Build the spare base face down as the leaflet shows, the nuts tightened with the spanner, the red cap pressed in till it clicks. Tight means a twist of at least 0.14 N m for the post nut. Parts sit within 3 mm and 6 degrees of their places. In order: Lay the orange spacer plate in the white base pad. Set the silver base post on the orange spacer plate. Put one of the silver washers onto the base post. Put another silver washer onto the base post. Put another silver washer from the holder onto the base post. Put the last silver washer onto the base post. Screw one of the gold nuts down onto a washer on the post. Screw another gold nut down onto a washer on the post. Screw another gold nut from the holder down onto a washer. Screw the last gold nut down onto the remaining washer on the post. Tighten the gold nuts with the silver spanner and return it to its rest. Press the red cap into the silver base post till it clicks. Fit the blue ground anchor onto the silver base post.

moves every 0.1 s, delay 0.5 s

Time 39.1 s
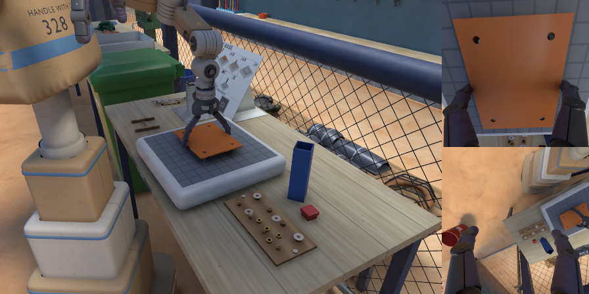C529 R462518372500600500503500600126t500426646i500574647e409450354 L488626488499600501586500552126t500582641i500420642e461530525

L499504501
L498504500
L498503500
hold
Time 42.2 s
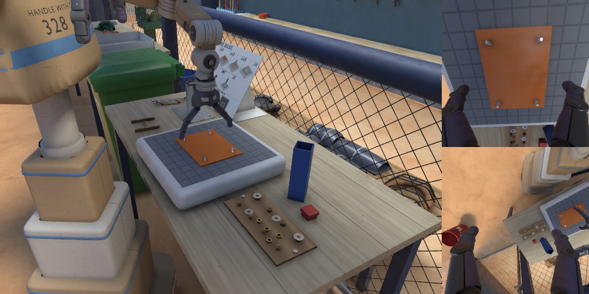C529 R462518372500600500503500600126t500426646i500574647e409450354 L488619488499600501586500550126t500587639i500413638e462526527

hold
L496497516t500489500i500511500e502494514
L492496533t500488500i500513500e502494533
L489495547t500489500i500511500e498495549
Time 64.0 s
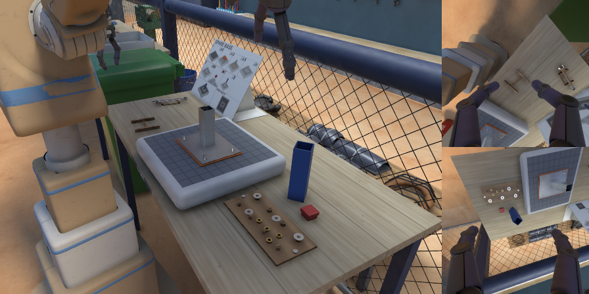C529 R526539408511595530472474592126t500426646i500574647e468482366 L391587569500600500530500595057t500537646i500464646e344507591

R497565499503499506500e516544497
R496563507501496505500e518541503
R495560513499494505500e521537509
R494556517497492504500e522532515
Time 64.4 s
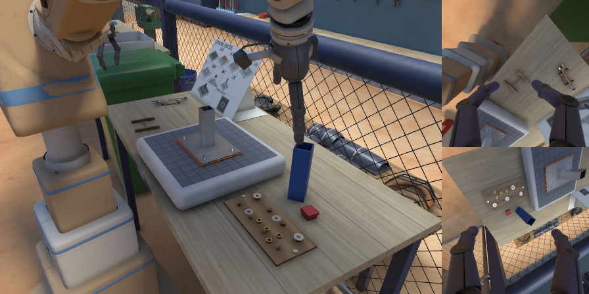C529 R531564390511590543487459590126t500426646i500574647e470503353 L391587568500600500530500595057t500537646i500464646e345507591

R495548519496490502500
R497543519494488501500
R500535516492487500500e522517524
R503528514491486498500e522511525
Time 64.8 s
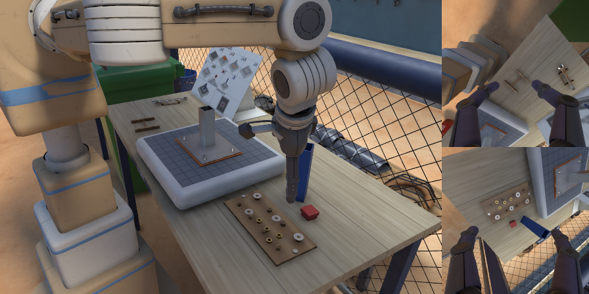C529 R531589390503588548489453588126t500426646i500574647e475517353 L391587568500600500530500595057t500537646i500464646e344507591

R508520511490486497500e521503527
R509514505490488496500e519500524
R513507502489488495500e516496525
R514503499489489495500e515494524
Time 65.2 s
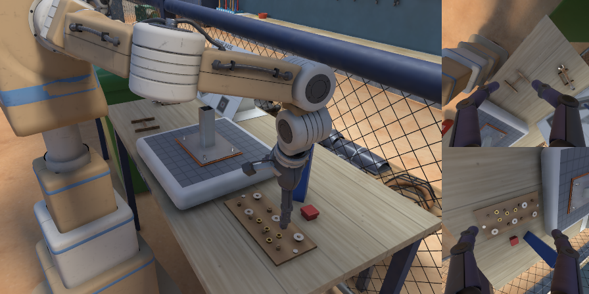C529 R530612398492590542478457587126t500426646i500574647e484529360 L391587569500600500530500595057t500537646i500464646e344507591

R517498497489489494500e512495522
R517495496490490493500e510494517
R516493495491492494500e508491517
R514491495493494495500e507492514
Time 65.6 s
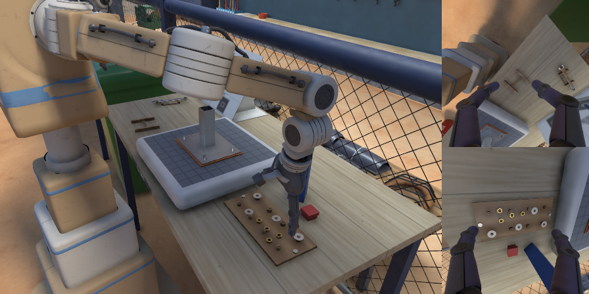C529 R533622402488595527458470586126t500426646i500574647e493532371 L391587569500600500530500595057t500537646i500464646e344508591

R512491495494495496500e505493513
R509493496495496496500
R505494498496498497500
hold
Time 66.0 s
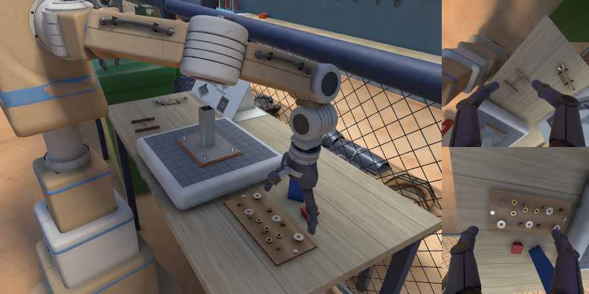C529 R541623401493599511443487581126t500426646i500574647e498529380 L391587569500600500530500595057t500537646i500464646e344508591

hold
hold
hold
hold
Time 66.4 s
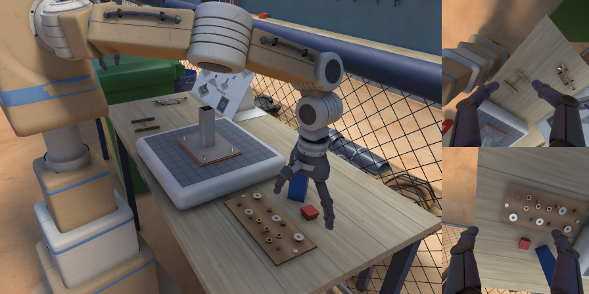C529 R547620398500600501435499576126t500426646i500574647e500526384 L391587568500600500530500595057t500537646i500464646e344507591

R497497501
hold
R498497500
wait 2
R498508500t500503500i500497500
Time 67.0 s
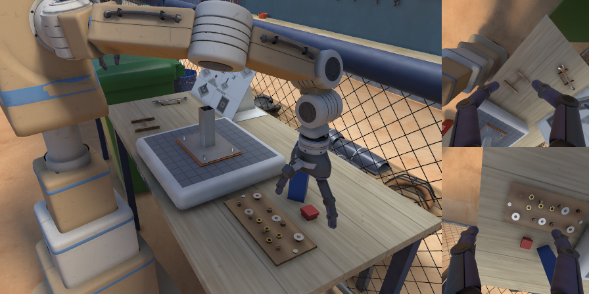C529 R548620398500600500435500576126t500426646i500574647e500526384 L391587568500600500530500595057t500537646i500464646e344507591

R498519500t500512500i500488500
R499528500
R499532501t500510500i500489500
R498526501t500507500i500490500
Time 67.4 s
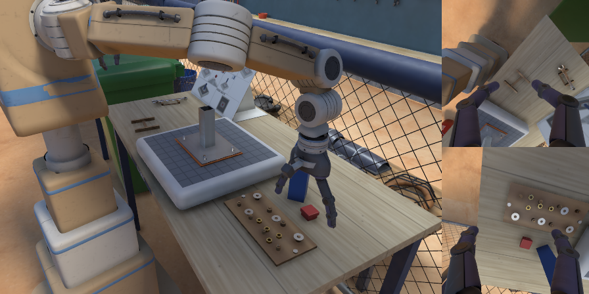C529 R547619398500600500435500576126t500426646i500574647e500526384 L391587568500600500530500595057t500537646i500464646e344507591

R499518500t500506500i500489500
R499509500t500505500i500489500
Rt500506500i500489500
Rt500507499i500489495
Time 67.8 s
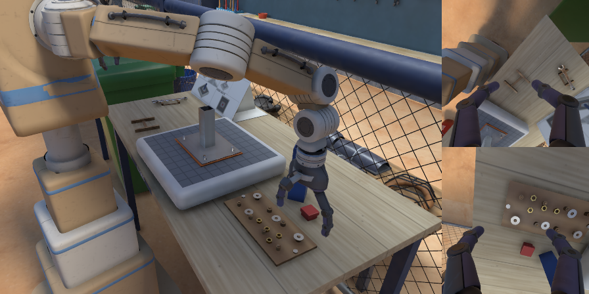C529 R547631398500600500435500576107t500438646i500561647e501532388 L391587568500600500530500595057t500537646i500464646e344507591

Rt500508499i500489491
Rt500508499i500487484
Rt500508497i500489488
Rt500508493i500489492
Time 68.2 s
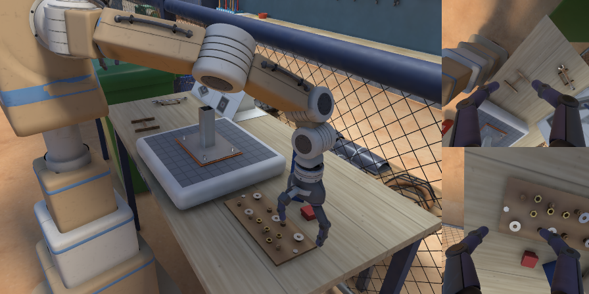C529 R547637398500600500435500576087t500445647i500549647e501535390 L391587568500600500530500595057t500537646i500464646e344507591

Rt500508491i500492498
Rt500512487
Rt500510491
Rt500508494i500498500
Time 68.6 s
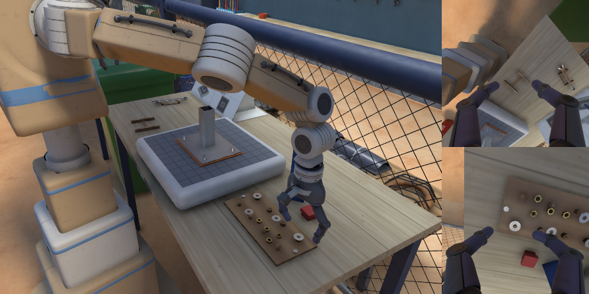C529 R547637398500600500435500576063t500454645i500534635e501535390 L391587568500600500530500595057t500537646i500464646e344507591

Rt500505498
Rt500505500
Rt500496503i500495498
Rt500504500i500498499
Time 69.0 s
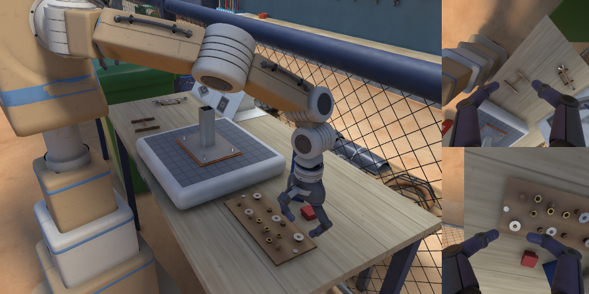C529 R547637398500600500435500576039t500469632i500525631e501535390 L391587568500600500530500595057t500537646i500464646e344507591

Rt500506498i500496498
Rt500503498i500500501
Rt500501498i500496499
R498502500i500498500
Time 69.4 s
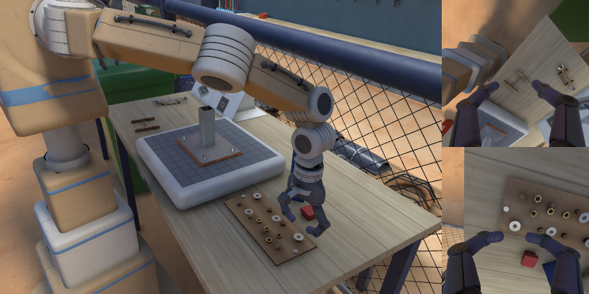C529 R547637398500600500435500576033t500474630i500523631e501535390 L391587568500600500530500595057t500537646i500464646e344507591

R498509501501499500500t500501500i500500499
R498513501t500499501i500504501
R498512500i500505501
R498511501
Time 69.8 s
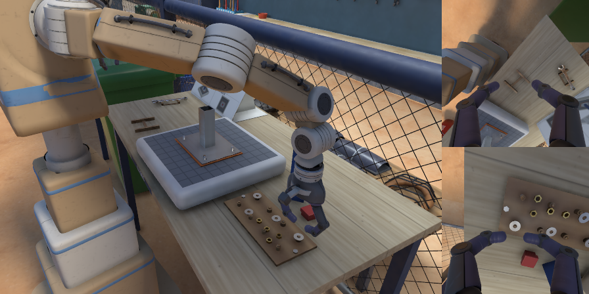C529 R547637398500600500435500576027t500477630i500520630e501535390 L391587568500600500530500595057t500537646i500464646e344507591

R498510500
R499507500
hold
hold
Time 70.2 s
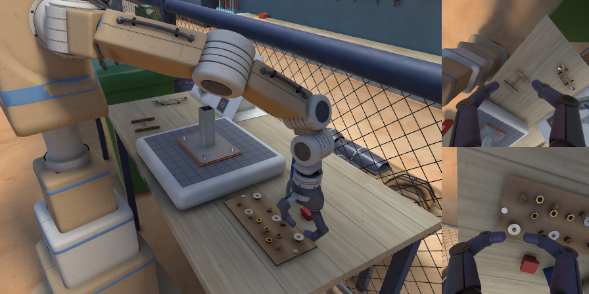C529 R547641399500600501435499576027t500477629i500521630e502538391 L391587568500600500530500595057t500537646i500464646e344507591

Rt500507500i500496500
hold
Ri500495500
Ri500496500
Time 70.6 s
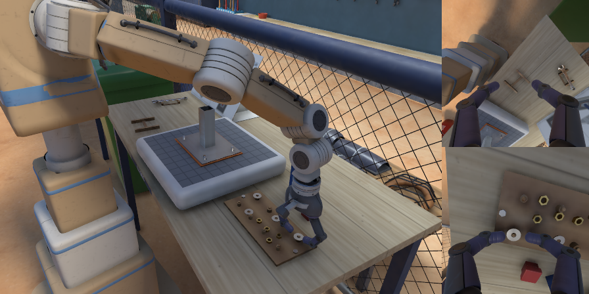C529 R547646399500600501435499576031t500476630i500523630e501542394 L391587568500600500530500595057t500537646i500464646e344507591

R498498500t500497500i500496500
Ri500496500
Ri500496500
Ri500496500
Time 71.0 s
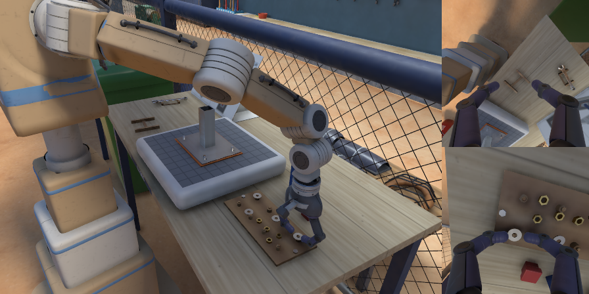C529 R547646399500600501435499576022t500482630i500520630e501542394 L391587568500600500530500595057t500537646i500464646e344507591

Ri500496500
Ri500496500
Ri500496500
Rt500503499i500499499
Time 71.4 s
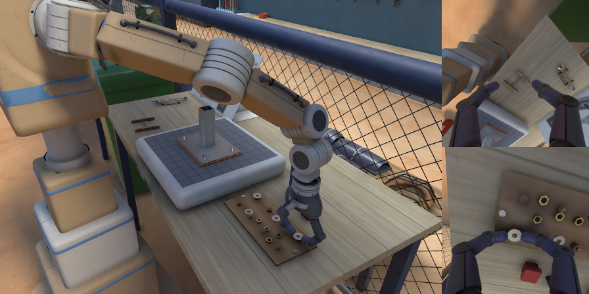C529 R547646399500600501435499576019t500479630i500515630e501542394 L391587568500600500530500595057t500537646i500464646e344507591

Rt500506498i500496497
hold
Rt500506498i500493497
Ri500492496
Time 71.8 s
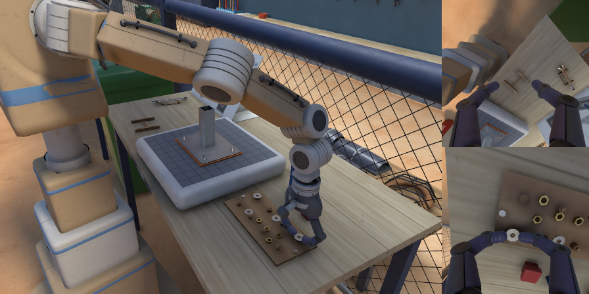C529 R547646399500600501435499576017t500479630i500512631e501542393 L391587569500600500530500595057t500537646i500464646e344507591

R498498500t500506498i500491496
R498497500i500490495
R499497500
hold
R498497500
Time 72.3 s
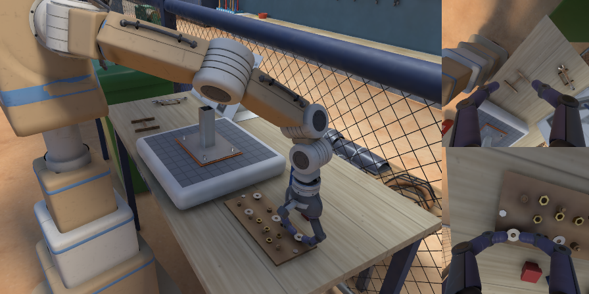C529 R547646399500600501435499576016t500480630i500513631e501542393 L391587568500600500530500595057t500537646i500464646e344507591

R498497500
R499497500
R499497500
R498496500
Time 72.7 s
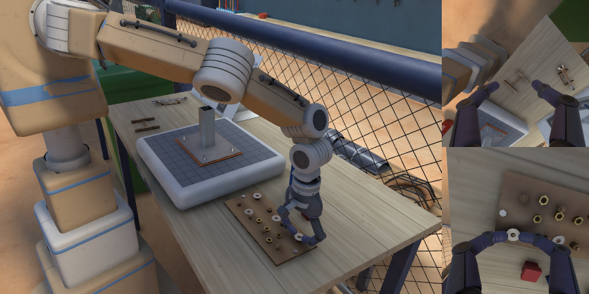C529 R547645399500600501435499576016t500480631i500512631e501542393 L391587568500600500530500595057t500537646i500464646e344507591

R498493500
R499492500
hold
R498497500
hold
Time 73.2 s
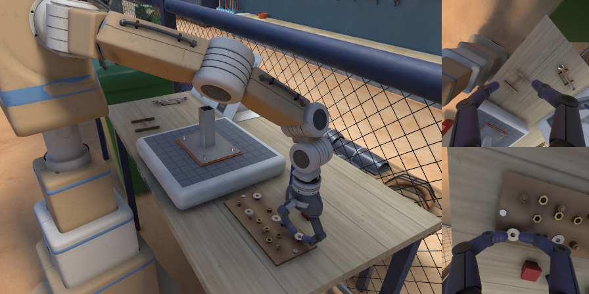C529 R547645399500600501435499576016t500480631i500512631e501541393 L391587569500600500530500595057t500537646i500464646e344507591

hold
R495488508t500507496i500491495
R491479519
R484477534
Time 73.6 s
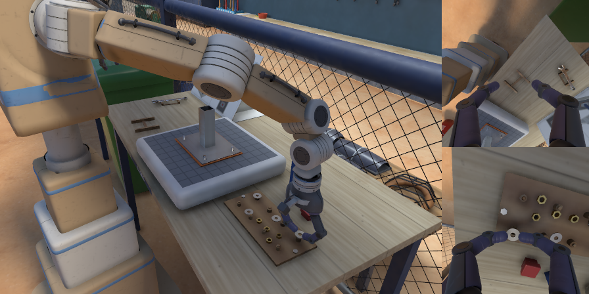C529 R547643399500600501435499576016t500480631i500512631e502540392 L391587568500600500530500595057t500537646i500464646e344507591

R479479545
R476479553
R476480553
R477479553
R476480552
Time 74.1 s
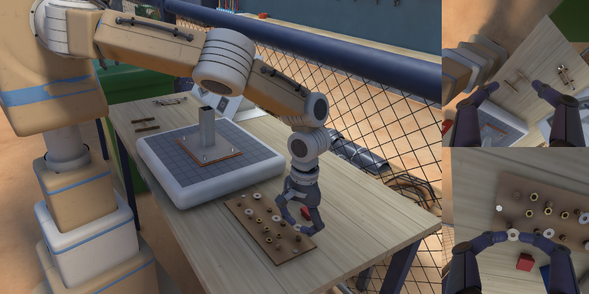C529 R546639403500600501435500576016t500480631i500512631e501536390 L391587568500600500530500595057t500537646i500464646e344507591

R476480553
R476480553e507491537
R476480552
R476479553500501500500e503489543
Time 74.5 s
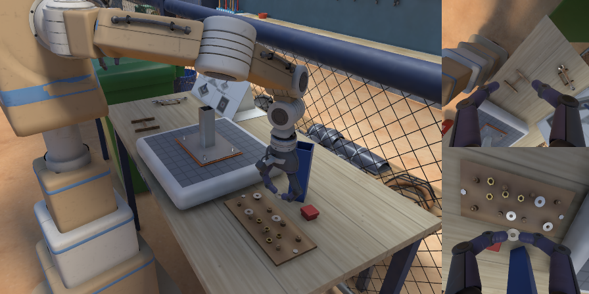C529 R536630424501600500435500576016t500480631i500512631e502531392 L391587569500600500530500595057t500537646i500464646e344507591

R476480552e500486545
R476480552e495483549
R476482552e491484550
R475485552
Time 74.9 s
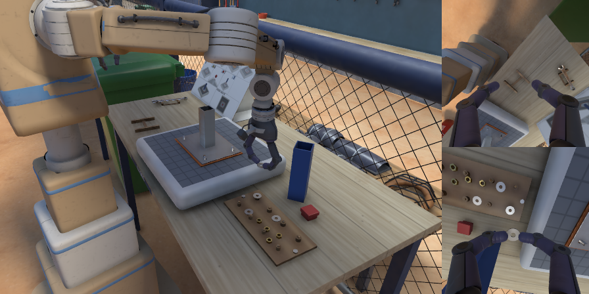C529 R526622447500600500435500576016t500480631i500512631e505528403 L391587569500600500530500595057t500537646i500464646e344507591

R471494551
R469504549
R468514547
R467522542
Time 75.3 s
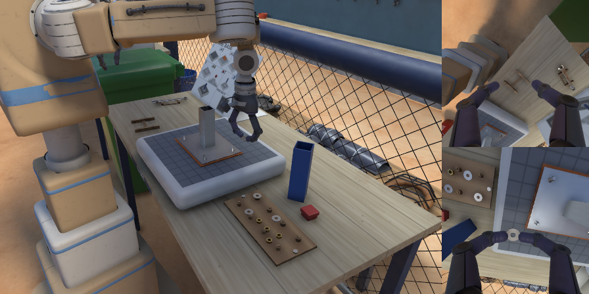C529 R516614470501600500436501576016t500480631i500512631e504522422 L391587569500600500530500595057t500537646i500464646e344507591

R470524535
R474524529
R484521517
R493517507i500492496
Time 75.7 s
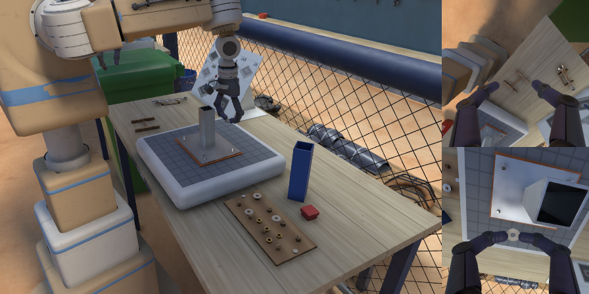C529 R503612493500600500436501576016t500480631i500512631e498521444 L391587569500600500530500595057t500537646i500464646e344508591

R498509501
hold
hold
hold
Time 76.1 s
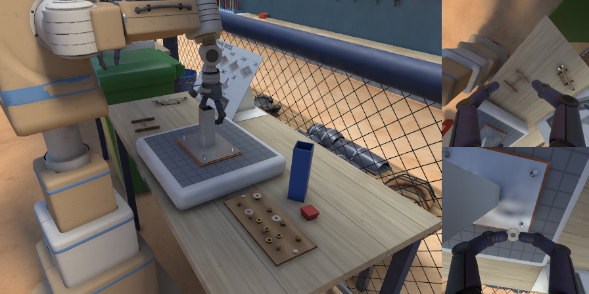C529 R489623511500600499435501576016t500480631i500512631e485531462 L391587569500600500530500595057t500537646i500464646e344508591

hold
hold
R501499496
R501499495
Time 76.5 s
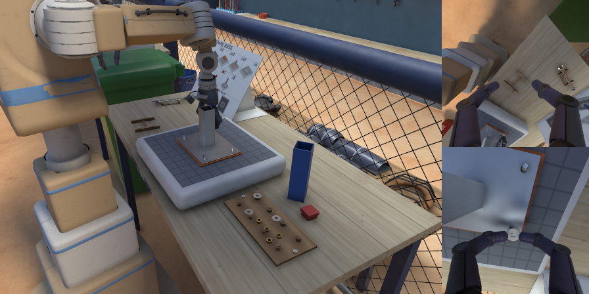C529 R488627512500600500435500576016t500480631i500513631e484533463 L391587569500600500530500595057t500537646i500464646e344507590

hold
hold
hold
hold
hold
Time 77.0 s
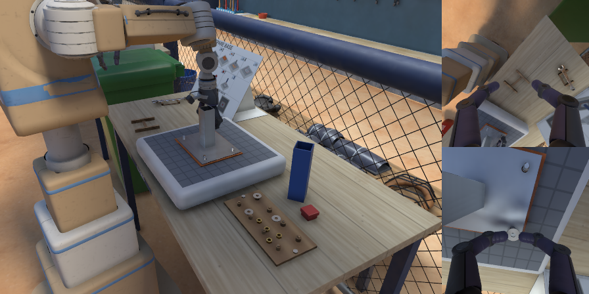C529 R489627511500600500436500576016t500480631i500513631e484533462 L391587569500600500530500595057t500537646i500464646e344508591

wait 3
R499499498
R499500497
R499502497
R499504498
R499504498
R500504498
R500505498
R499505498t500505497i500493496
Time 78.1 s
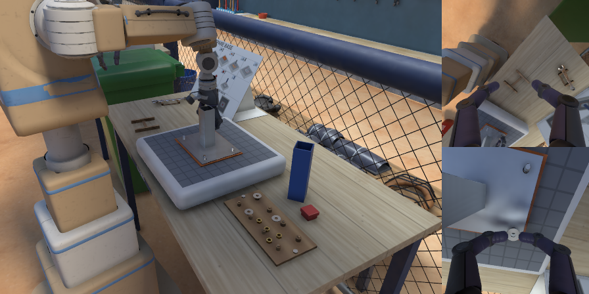C529 R489627511500600500435500576016t500480631i500513631e484533462 L391587569500600500530500595057t500537646i500464646e344508591

Rt500502499i500498499
Rt500499500i500501500
Rt500496500i500503500
Rt500494500i500506500
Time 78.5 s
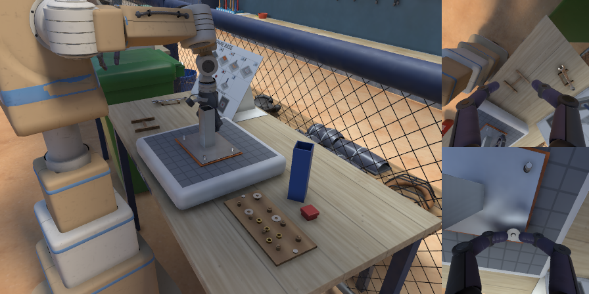C529 R489629511500600500435500576016t500480631i500513631e484535463 L391587569500600500530500595057t500537646i500464646e344508591

Rt500496500i500509500
Rt500500499
Rt500502500
hold
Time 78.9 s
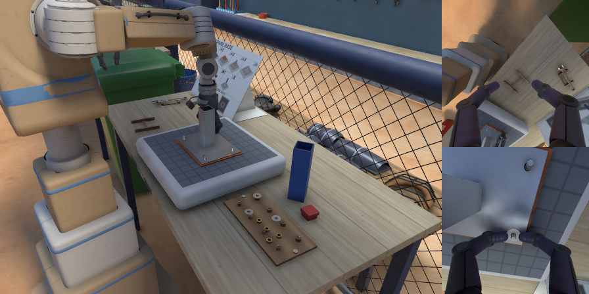C529 R489631511500600500435500576016t500480630i500513631e483536463 L391587569500600500530500595057t500537646i500464646e344508591

Rt500501500
hold
hold
hold
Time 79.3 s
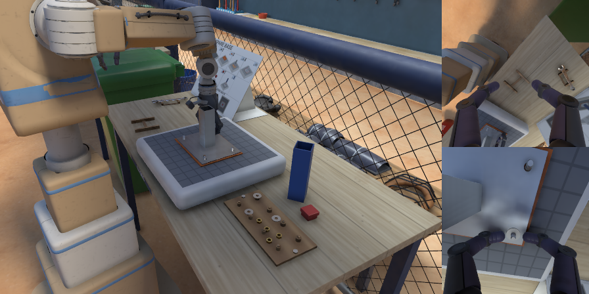C529 R489631511500600500435500576028t500476630i500521631e484536463 L391587569500600500530500595057t500537646i500464646e344508591

R500486498
R502474497t500497500i500503499e504481499
R510470491500498500500
R521469484500495500500
R532469476499493501500i500501500
R539471470499492501500
R539478463500491500500
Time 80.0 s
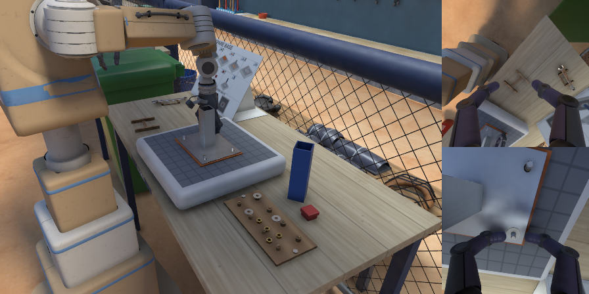C529 R489629511500600500435500576028t500477630i500522631e484535462 L391587569500600500530500595057t500537646i500464646e344508591

R537485456500490500500
R530498451500490500500
R523510448500490500500
R519517445499491500500e514504459
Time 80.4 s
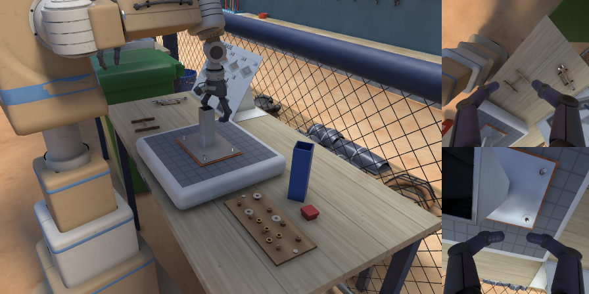C529 R498616505500600500431500572034t500475630i500525630e490524456 L391587569500600500530500595057t500537646i500464646e345507591

R516520446499491500500e510505462
R515521446500491500500e507506462
R515520446500492500500e505509462
R515519447500492500500e504514462
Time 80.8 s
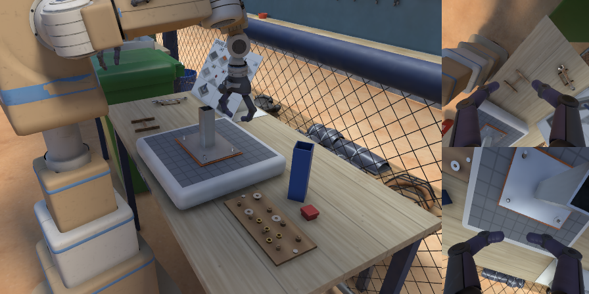C529 R515611485500600501420500560034t500474630i500525630e501520434 L391587569500600500530500595057t500537646i500464646e344507591

R515521447500491500500e500515465
R516521447500491500500e498515468
R516520447500491500500e496515470
R515520447499491499500e494514473
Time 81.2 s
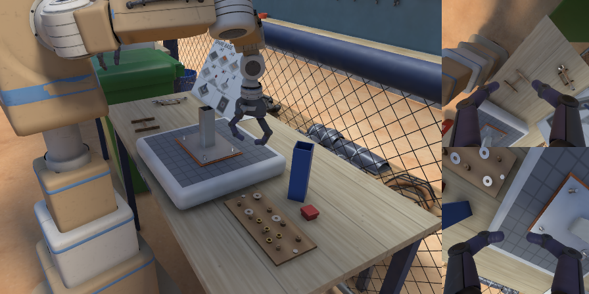C529 R523620461500600500412500548034t500474630i500525630e505522416 L391587569500600500530500595057t500537646i500464646e344507591

R514519449500492499500e494515476
R511515459500493500500e495514484
R507510471500495500500e497509492
R503504486
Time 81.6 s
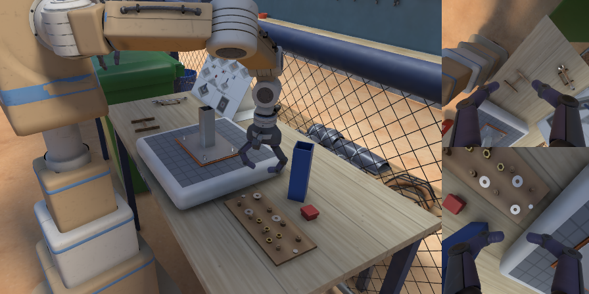C529 R530630438499600500407499536034t500474630i500525630e504529400 L391587569500600500530500595057t500537646i500464646e344508591

R500500495499499499500
R499498500
hold
hold
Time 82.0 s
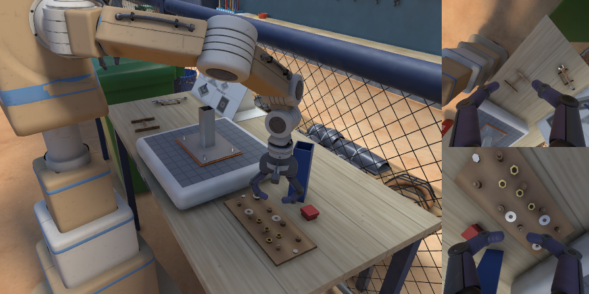C529 R536638419499600500403499525034t500474630i500525630e502534392 L391587568500600500530500595057t500537646i500464646e344507591

hold
R499498501
R498498503
hold
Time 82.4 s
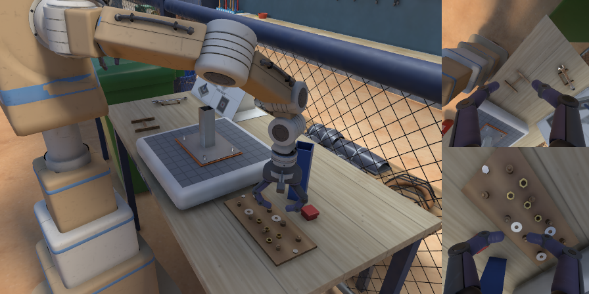C529 R537639417500600499403500524034t500474630i500525630e502534392 L391587569500600500530500595057t500537646i500464646e344507591

hold
hold
hold
hold
hold
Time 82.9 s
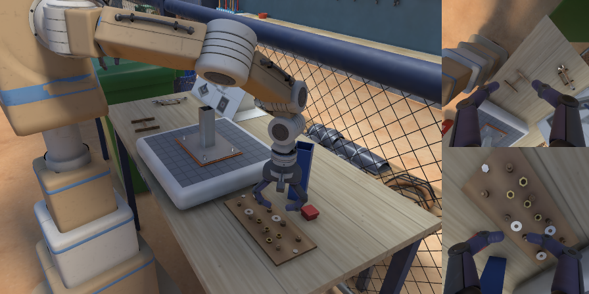C529 R537639417500600499403500524034t500474630i500525630e502534392 L391587569500600500530500595057t500537646i500464646e344507591

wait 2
R498505500501500500500
R497512499
R497514499
R498511500
R499509500
R499508500
R499504500
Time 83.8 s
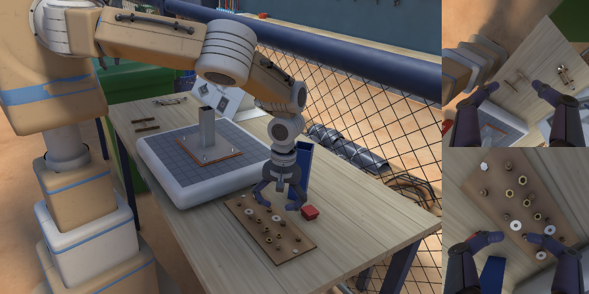C529 R537640417500600500403500524034t500474630i500525630e502535393 L391587569500600500530500595057t500537646i500464646e344507591

hold
hold
hold
R499499499
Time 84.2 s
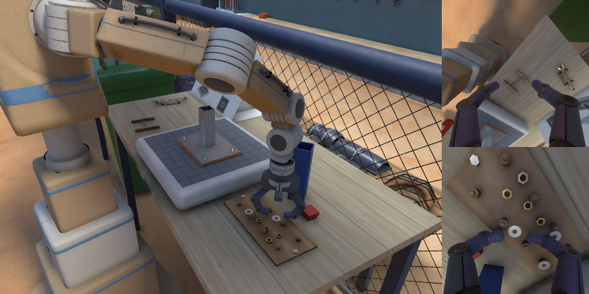C529 R536646417499600500403499524034t500474630i500525630e502538395 L391587569500600500530500595057t500537646i500464646e344507591

hold
R498500500
Rt500506500i500495500
hold
hold
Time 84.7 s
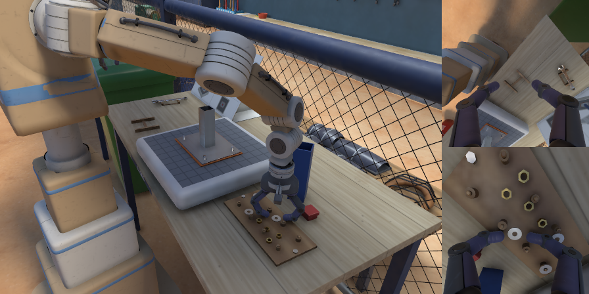C529 R537647417500600500403500524034t500474630i500525630e502539395 L391587569500600500530500595057t500537646i500464646e344507591

Rt500502500i500495500
Rt500501500i500495500
Rt500502500i500495500
Rt500503500i500495500
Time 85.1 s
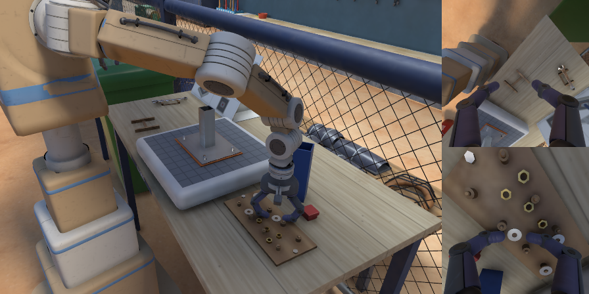C529 R536648417500600500403500524027t500479630i500522630e502540395 L391587569500600500530500595057t500537646i500464646e344507591

Rt500504500i500495500
Rt500500499i500499499
R499499500t500501498i500495497
R499500500t500502498
